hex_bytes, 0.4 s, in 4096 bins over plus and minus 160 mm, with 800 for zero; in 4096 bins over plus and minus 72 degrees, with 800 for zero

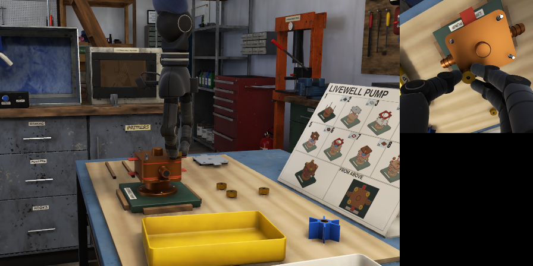R -52 196 997, 1 100 0, 18 -1 98, 13, tips 0 -18 176, 15 16 177, -15 18 178. Base. Camera 331, 0 16 99, 100 -1 0

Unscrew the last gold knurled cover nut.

7F18037F8806807356FFF8008008008008008008007F37F5800800800
